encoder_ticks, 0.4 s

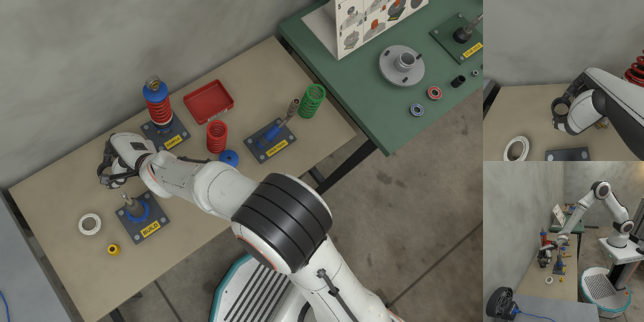R joints 6 39 110 -8 -14 62, 739 -11 63, 28 45 -85, 76 -65 -10, 31, tips 21 31 177, 21 102 178, 9 64 89, -14 60 80, -31 60 72. Torso joints 531. Camera 343 91 1092, 11 -31 -94, -82 -56 9
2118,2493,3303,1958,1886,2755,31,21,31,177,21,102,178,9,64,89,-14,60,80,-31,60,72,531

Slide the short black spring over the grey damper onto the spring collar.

2115,2354,3399,2343,1885,2536,16,23,51,173,23,83,174,9,64,89,-14,61,79,-31,60,72,531
